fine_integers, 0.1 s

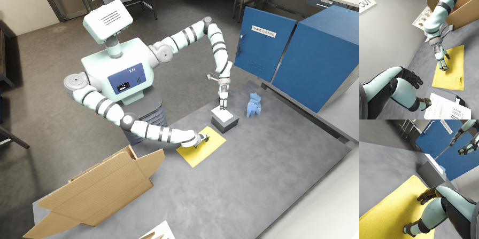R 483 188 19, 1 1 -100, -10 99 1, 60, tips 13 3 104, 18 75 105, 3 75 105. L 424 370 174, 7 -5 -100, -85 52 -9, 35, tips 13 -16 104, 18 -63 106, 3 -63 106. Base. Camera 884 -138 925, -54 28 -79, 54 84 -7
48313,18752,1892,-1594,31309,206,5960,1288,311,10449,1793,7528,10528,307,7536,10520,42407,37022,17351,-15191,27024,-1261,3452,1273,-1600,10438,1806,-6318,10568,331,-6306,10561,0,0,0

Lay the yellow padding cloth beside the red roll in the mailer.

48456,18794,1477,-1567,31294,156,6000,1316,321,10446,1787,7481,10526,311,7556,10522,42405,37023,17358,-15189,27026,-1269,3429,1283,-1573,10439,1803,-6328,10567,333,-6313,10557,-1,-20,-1
